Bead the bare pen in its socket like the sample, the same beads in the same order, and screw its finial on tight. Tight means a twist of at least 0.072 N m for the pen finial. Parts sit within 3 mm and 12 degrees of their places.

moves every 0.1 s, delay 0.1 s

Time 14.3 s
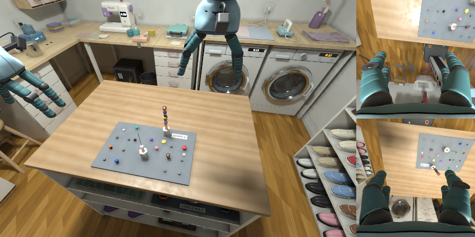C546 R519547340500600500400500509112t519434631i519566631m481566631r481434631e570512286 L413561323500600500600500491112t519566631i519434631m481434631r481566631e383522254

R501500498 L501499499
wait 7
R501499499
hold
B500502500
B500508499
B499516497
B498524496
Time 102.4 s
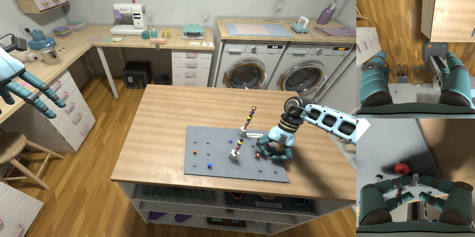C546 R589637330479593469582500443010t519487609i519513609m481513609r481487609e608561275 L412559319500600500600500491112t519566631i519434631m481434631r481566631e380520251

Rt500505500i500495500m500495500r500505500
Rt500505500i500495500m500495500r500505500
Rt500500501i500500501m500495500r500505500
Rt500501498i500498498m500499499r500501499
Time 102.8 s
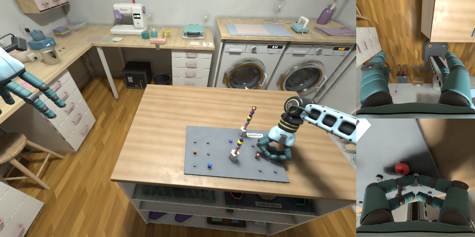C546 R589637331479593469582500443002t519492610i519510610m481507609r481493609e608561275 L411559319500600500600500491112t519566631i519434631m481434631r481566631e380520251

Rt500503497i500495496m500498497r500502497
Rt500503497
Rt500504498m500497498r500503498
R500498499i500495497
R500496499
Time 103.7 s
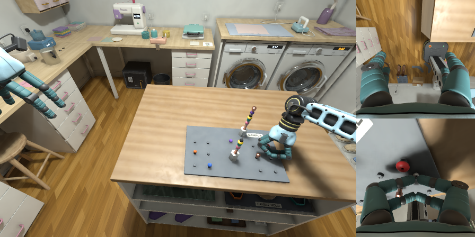C546 R589635330479593469582500443002t519492609i519510610m481506608r481494608e609560275 L412559319500600500600500491112t519566631i519434631m481434631r481566631e380520251

hold
hold
hold
hold
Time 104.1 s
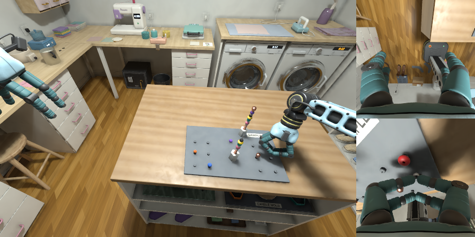C546 R589632331479593469582500443002t519492609i519510610m481506608r481494608e609559274 L412559319500600500600500491112t519566631i519434631m481434631r481566631e380521251

R500496498
R499491498
R496483498
R490477497
R480470496
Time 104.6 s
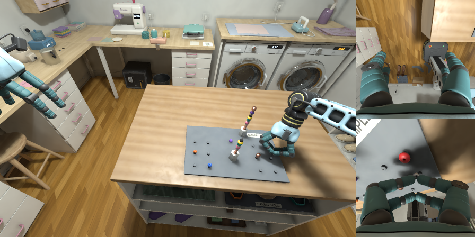C546 R589629330479593469582500443002t519492609i519510610m481506608r481494608e610557273 L412559319500600500600500491112t519566631i519434631m481434631r481566631e380520251

R470465494
R460461493
R454458492
R450456491
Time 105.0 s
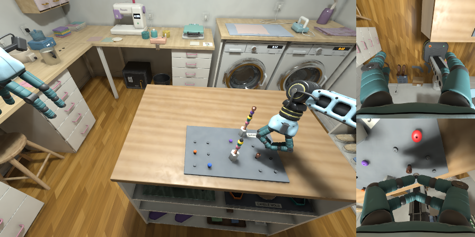C546 R578618329479593470582500443002t519492609i519510610m481506608r481494608e611553273 L411559319500600500600500491112t519566631i519434631m481434631r481566631e380520251

R449456490t500503498i500494495e492481508
R451459490
R454463491
R460469493
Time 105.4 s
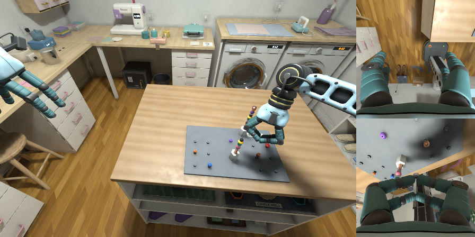C546 R564605327479593470582500443002t519492609i519510610m481506608r481494608e609548274 L412559319500600500600500491112t519566631i519434631m481434631r481566631e381520251

R467477494
R476487495
R485495496
R492500497
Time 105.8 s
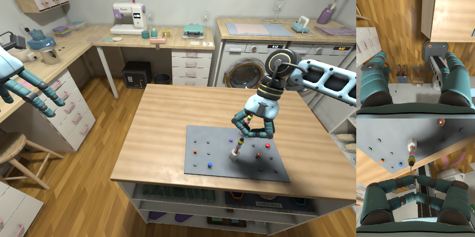C546 R552596325479593469582500443002t519492610i519510609m481506608r481494608e606544278 L412559319500600500600500491112t519566631i519434631m481434631r481566631e381520251

R497502498
R499502499500500501500
hold
hold
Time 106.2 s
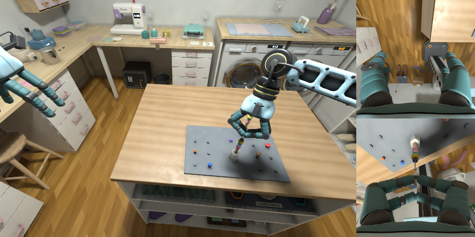C546 R550596324479593469582500443002t519492610i519510609m481506608r481494608e606544278 L412559319500600500600500491112t519566631i519434631m481434631r481566631e381520251

hold
hold
R501501499
R501503500500501500500
R502504501
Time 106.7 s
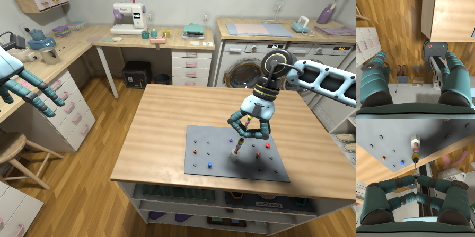C546 R550597325478593469582500443002t519492610i519510609m481506608r481494608e606544278 L412559319500600500600500491112t519566631i519434631m481434631r481566631e381520251

R502505502
R502506501
R501506500
R501506499
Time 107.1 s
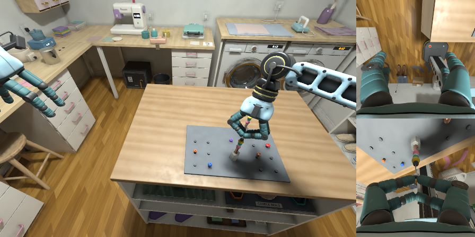C546 R550599325478593469582500442002t519492610i519510609m481506608r481494608e605545279 L412559319500600500600500491112t519566631i519434631m481434631r481566631e381520251

R500505499
R500504499
hold
hold
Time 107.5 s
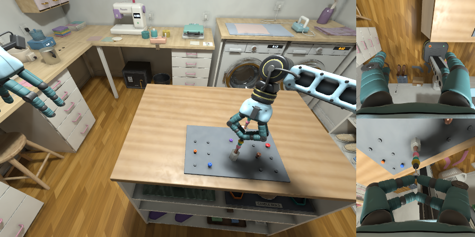C546 R550600325478593469582500442002t519492610i519510609m481506608r481494608e605546279 L412559319500600500600500491112t519566631i519434631m481434631r481566631e381520251

hold
R501504498
R501507497
R500510497
R500510497
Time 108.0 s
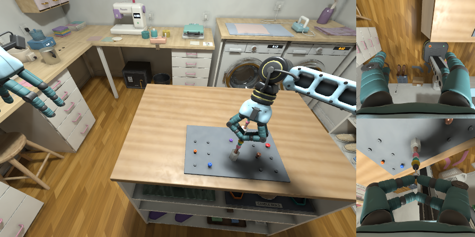C546 R550602325478593469582500442002t519492610i519510609m481506608r481494608e606547278 L412559319500600500600500491112t519566631i519434631m481434631r481566631e381520251

R500508498
R500505498
hold
hold
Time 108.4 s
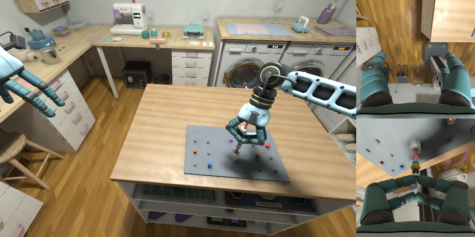C546 R550604325478593469582500442002t519492610i519510609m481506608r481494608e606547278 L412559319500600500600500491112t519566631i519434631m481434631r481566631e381520251

R501500499
R501500499
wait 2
Rt500502499i500497498m500499499r500501499
Rt500500501i500500501m500501500r500501500
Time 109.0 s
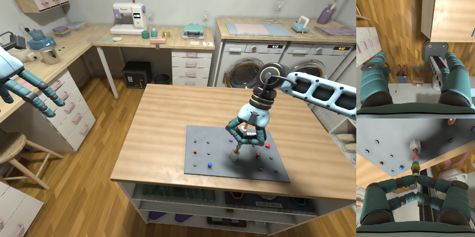C546 R550605325478593469581500442002t519492610i519510609m481506608r481494608e606548278 L412559319500600500600500491112t519566631i519434631m481434631r481566631e381520251

Rt500498500i500502500m500502500r500498500
Rt500495500i500505500m500504500r500495500
Rt500490499i500510499m500510500r500489500
Ri500507499m500510500
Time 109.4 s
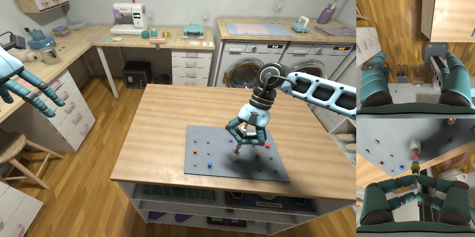C546 R550605325478593469581500442008t519488610i519512610m481509608r481491608e606548279 L412559319500600500600500491112t519566631i519434631m481434631r481566631e381520251

Ri500505500m500508501
hold
Rr500498500
hold
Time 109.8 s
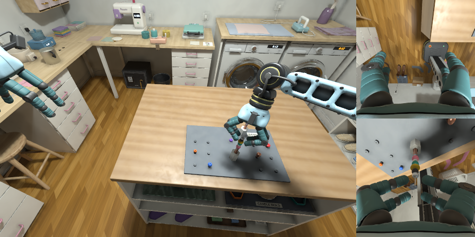C546 R550605325478593469582500442021t519481609i519519609m481518609r481481609e606548278 L412559319500600500600500491112t519566631i519434631m481434631r481566631e381520251

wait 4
R500496499
R500492499
R501486504502498499500
R503481513504494497500
R506482525508489495500
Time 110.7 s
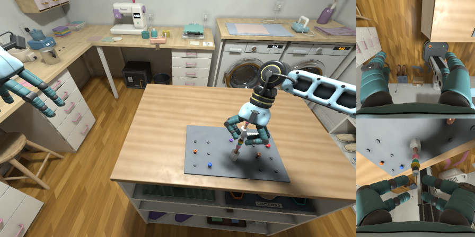C546 R550603325478593470582500442021t519481609i519519609m481518609r481481609e605547279 L412559319500600500600500491112t519566631i519434631m481434631r481566631e381520251

R508489537512485493500
R509504542514483492500
R509524539514484493500
R508542530511488495500
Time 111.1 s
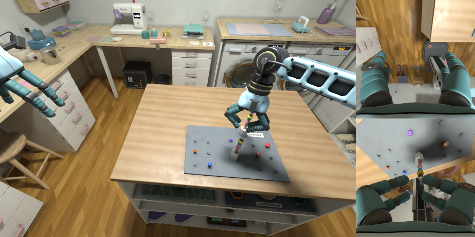C546 R553600338490597479590500457021t519481609i519519609m481518609r481481609e598545284 L411559319500600500600500491112t519566631i519434631m481434631r481566631e381520251

R506554518508492497500e491516508
R503558509e493520506
R502556502
R501550500
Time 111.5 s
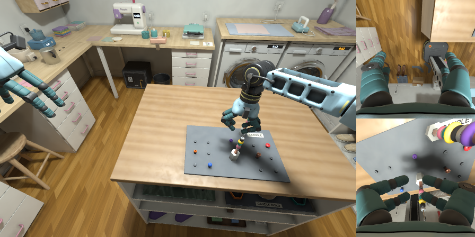C546 R555617344495599486594500465021t519481609i519519609m481518609r481481609e595551287 L412559319500600500600500491112t519566631i519434631m481434631r481566631e381520250

R501542499
R501532499
R500523498
R500515498
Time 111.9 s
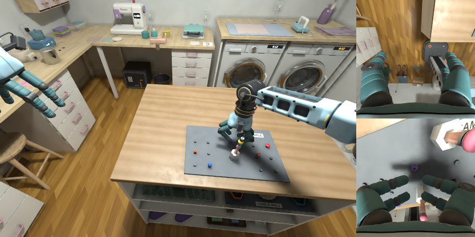C546 R555630344495599486594500466021t519481609i519519609m481518609r481481609e594557287 L412559319500600500600500491112t519566631i519434631m481434631r481566631e381520250

R500508499
R501504499
hold
hold
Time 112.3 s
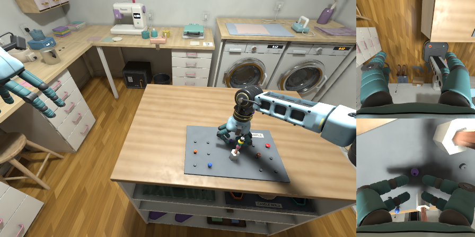C546 R555633345495599487594500466021t519481609i519519609m481518609r481481609e594558287 L412559319500600500600500491112t519566631i519434631m481434631r481566631e381520250

hold
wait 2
R500504499
R499508499
R499511499
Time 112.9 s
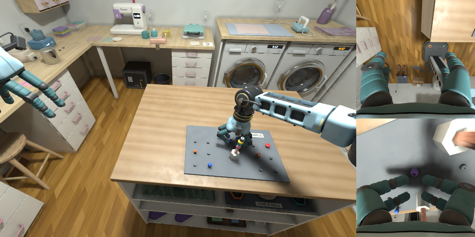C546 R555634344495599487594500465021t519481609i519519609m481518609r481481609e594558288 L412559319500600500600500491112t519566631i519434631m481434631r481566631e381520250

R500511499
R501509499
R501508499
hold
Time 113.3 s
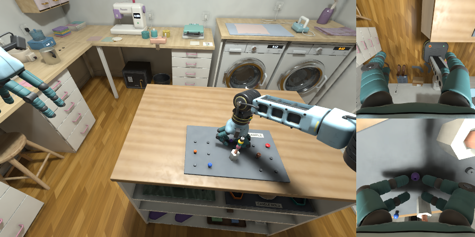C546 R554638345495599487594500465021t519481609i519519609m481518609r481481609e593560288 L412559319500600500600500491112t519566631i519434631m481434631r481566631e381520250

R500503499
hold
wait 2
Rt500505500i500495500m500495500r500505500
hold
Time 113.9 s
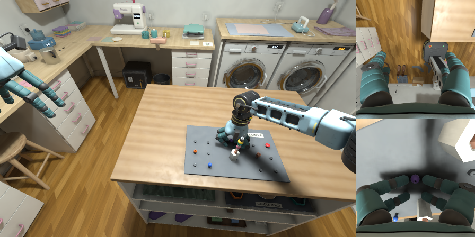C546 R554639345495599487594500465021t519482609i519519609m481518609r481482609e593560288 L412559319500600500600500491112t519566631i519434631m481434631r481566631e381520251

Rt500505500i500495500m500495500
Rt500505500i500495500m500495500r500505500
Rt500499500i500501500m500495500r500505500
Rt500499500i500501500m500495500
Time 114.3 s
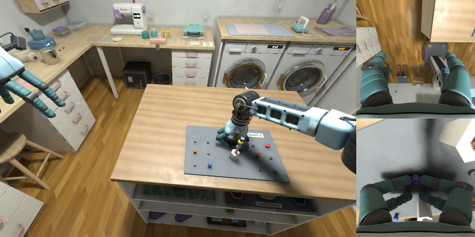C546 R554639345495599487594500465011t519487609i519514609m481512609r481487609e593560288 L412559319500600500600500491112t519566631i519434631m481434631r481566631e381520251

Rm500495500r500505500
Rm500495500r500505500
Rm500495500
Ri500499500m500499499r500500499
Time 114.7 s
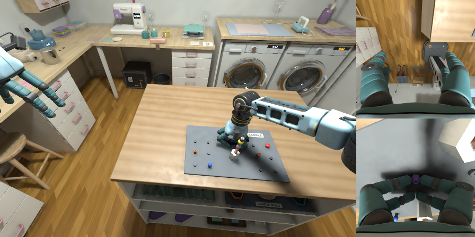C546 R554639345495599487594500465013t519486609i519515609m481507609r481493609e593560288 L412559319500600500600500491112t519566631i519434631m481434631r481566631e381520251

Rt500502499i500497498m500498497r500502498
Ri500496498m500497497r500503497
R501498499t500503499m500497497
R501494499
R501488499
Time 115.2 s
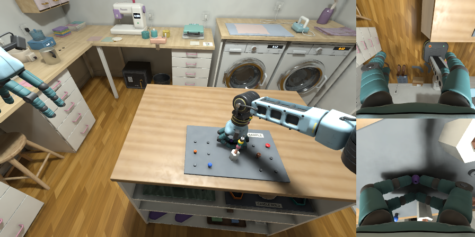C546 R554639345495599487594500466011t519487608i519514608m481506608r481493608e593560288 L412559319500600500600500491112t519566631i519434631m481434631r481566631e381520251

R501482499m500497498
R501476498t500501499i500498499m500498499r500502499
R501470499i500498500r500501500
R500463499
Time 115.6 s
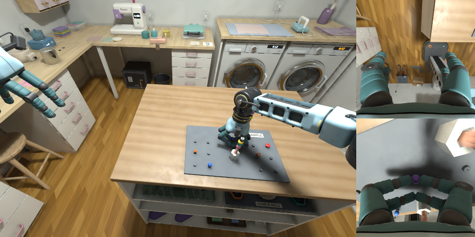C546 R555633345495599487594500465011t519487608i519514608m481506608r481493608e594557287 L412559319500600500600500491112t519566631i519434631m481434631r481566631e381520250

R500456499
R500449498t500501500i500498499
R501443497
R500442492
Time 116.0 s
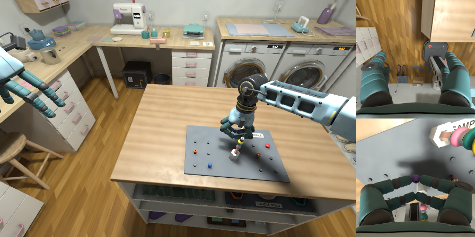C546 R554618345495599487594500465011t519487609i519514609m481506608r481493609e596550286 L412559319500600500600500491112t519566631i519434631m481434631r481566631e381520250

R499444483t500502499i500497498r500502499e510473490
R497453473m500497498r500503498e514477487
R496467462i500496498
R495481459t500503499
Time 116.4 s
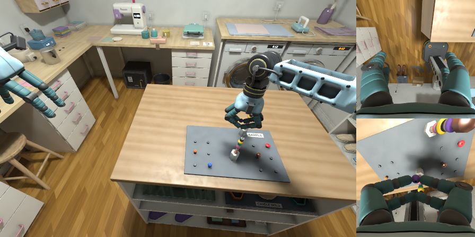C546 R554601339495599488594500465011t519487609i519514609m481506608r481493608e601543282 L412559319500600500600500491112t519566631i519434631m481434631r481566631e381520250

R496493461i500496498r500503498
R497499468
R498502477m500496498
R499502485
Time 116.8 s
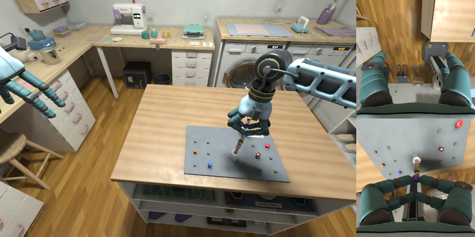C546 R553600327495599488594500466010t519488609i519514609m481506608r481493608e607545277 L412562318500600500600500492112t519566631i519434631m481434631r481566631e382523249

R499502491t500501499i500497498m500498499r500502499
R500501494
hold
hold
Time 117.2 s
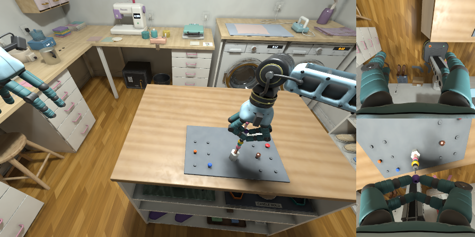C546 R552599325495599487594500466010t519487609i519514609m481506609r481493608e607543276 L412559319500600500600500491112t519566631i519434631m481434631r481566631e381520251

Ri500498499
hold
hold
R500501500
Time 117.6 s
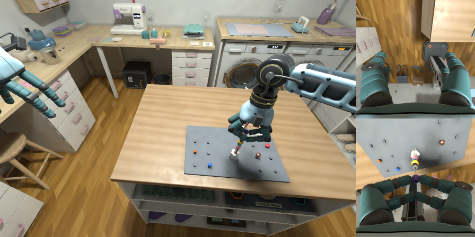C546 R552599324495599487594500465011t519487609i519514609m481506609r481493608e607543276 L412559319500600500600500491112t519566631i519434631m481434631r481566631e381520251

R500503500
R500505500
R500506500
R500507499
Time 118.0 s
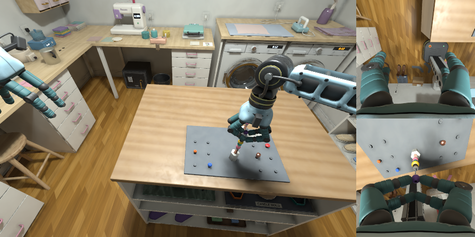C546 R552600325495599487594500465011t519487609i519514609m481506609r481493608e607543276 L412559319500600500600500491112t519566631i519434631m481434631r481566631e381520251

R501507499
R501507499
R501507499
R500507499
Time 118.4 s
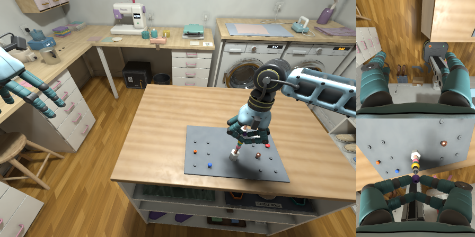C546 R552602325495599487594500465011t519487609i519514609m481506609r481493608e607544277 L412559319500600500600500491112t519566631i519434631m481434631r481566631e381520251

R500507499501500500500
R500506499
R501506499
R501505499
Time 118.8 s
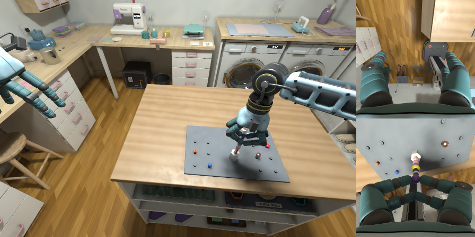C546 R552605325495599487594500465011t519487609i519514609m481506609r481493608e607545277 L412559319500600500600500491112t519566631i519434631m481434631r481566631e381520251

hold
hold
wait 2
Rt500501499i500499499m500499499r500501499
Rt500499500i500499500m500499500r500499500
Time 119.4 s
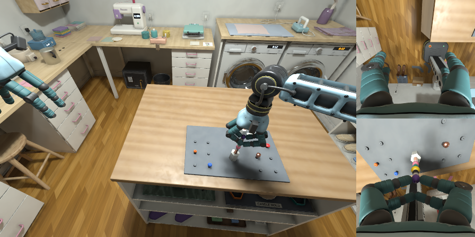C546 R552606325495599487594500465011t519487609i519514609m481506609r481493608e607545277 L412559319500600500600500491112t519566631i519434631m481434631r481566631e381520251

Rt500498500i500502500m500502500r500498500
Rt500496500i500504500m500504500r500496500
Rt500492500i500509500m500513500r500489500
Rt500494500i500506500
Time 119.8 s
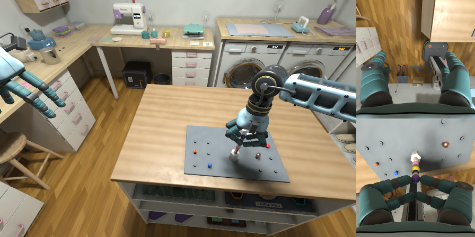C546 R552606325495599487594500465016t519484609i519516609m481508609r481490609e607545277 L412559319500600500600500491112t519566631i519434631m481434631r481566631e381520251

Rt500498500i500502500
hold
Rm500502500
hold
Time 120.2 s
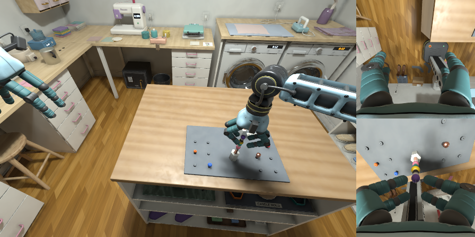C546 R552606325495599487594500465023t519481609i519520609m481519609r481481609e607545277 L412559319500600500600500491112t519566631i519434631m481434631r481566631e381520251

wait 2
R500497499
R500492498
R502484498
R506476498501499500500
R516479499502497499500
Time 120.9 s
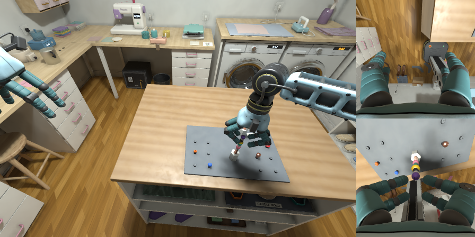C546 R552603325495599487594500465023t519481609i519520609m481519609r481481609e608544276 L412559319500600500600500491112t519566631i519434631m481434631r481566631e381520251

R529493499504494498500
R540512499506492498500
R544528499507491498500
R543538499507492498500e518512477
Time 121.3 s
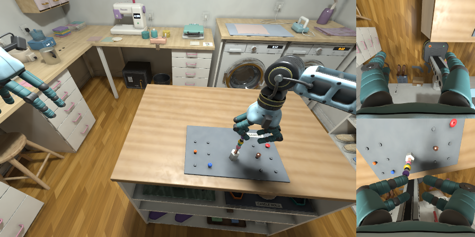C546 R561601325497600492596500472023t519481609i519520609m481519609r481481609e613545270 L412559319500600500600500491112t519566631i519434631m481434631r481566631e381520251

R539545499506492498500
R531548499505494499500
R523548499504495499500
R515544499
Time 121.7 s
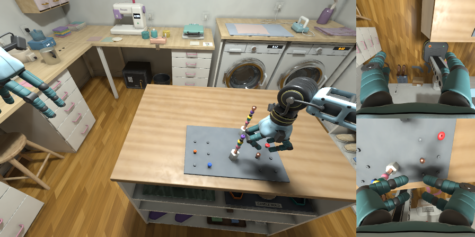C546 R573616325499600498598500480023t519481609i519520609m481519609r481481609e617550264 L411559319500600500600500491112t519566631i519434631m481434631r481566631e381520251

R509538499502498499500
R504529499
R502521499
R501513499
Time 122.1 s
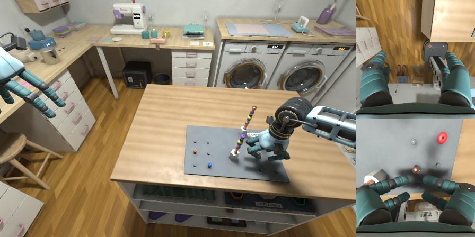C546 R576628325500600500598500482023t519481609i519520609m481519609r481481609e617553264 L412559319500600500600500491112t519566631i519434631m481434631r481566631e381520251

R500508499
hold
hold
hold
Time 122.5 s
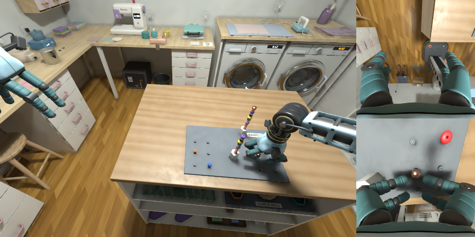C546 R576631325500600500598500482023t519481609i519520609m481519609r481481609e617554264 L412559319500600500600500491112t519566631i519434631m481434631r481566631e381520251

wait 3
R501504499
R501508499
R501512499
R500512499
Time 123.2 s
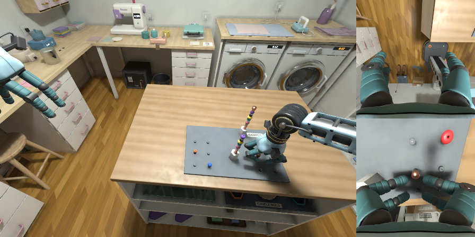C546 R576633325500600500598500482023t519481609i519520609m481519609r481481609e617555264 L412559319500600500600500491112t519566631i519434631m481434631r481566631e381520251

R500510499
R500507499
R500504499
R500502499
